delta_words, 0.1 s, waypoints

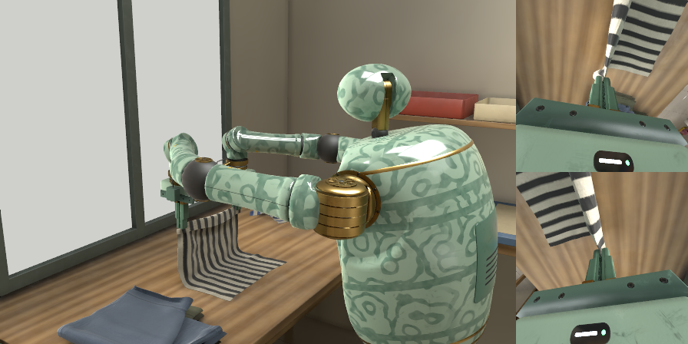R -70 530 1648, -3 100 2, -84 -3 54, 2. L -212 511 1426, -3 100 1, 84 3 -53, 2. Base. Camera 685, 0 25 97, 100 1 0

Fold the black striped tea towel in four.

R right 14 down 13 near 8 tipaway 0 close 2 L right 14 down 13 near 9 tipright 1 close 2 B499500500
